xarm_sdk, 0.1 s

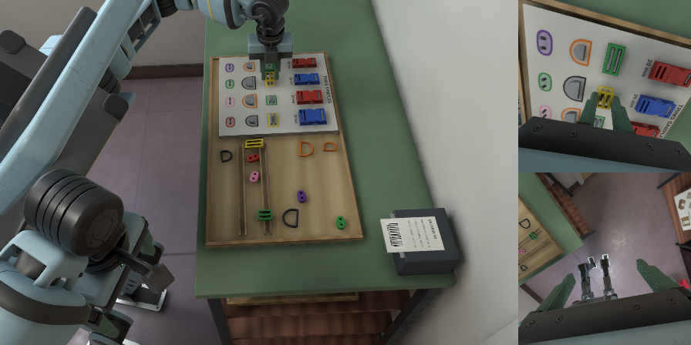R 396 -173 311, 0 0 -100, 0 -100 0, 110. L 402 550 53, 0 0 -100, 95 32 0, 24. Base. Camera 641 -337 907, -17 55 -82, 96 27 -2
right.set_servo_cartesian([395.9, -173.1, 311.0, -180.0, 0.0, 0.0])
right.set_gripper_position(850)
left.set_servo_cartesian([401.7, 550.3, 53.5, -179.7, 0.2, 108.7])
left.set_gripper_position(189)
base.move(0.0, 0.0, 0.0)

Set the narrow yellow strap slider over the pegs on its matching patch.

right.set_servo_cartesian([396.0, -173.1, 311.0, -180.0, 0.0, 0.0])
left.set_servo_cartesian([401.8, 549.9, 46.3, -180.4, 0.4, 108.7])
left.set_gripper_position(0)
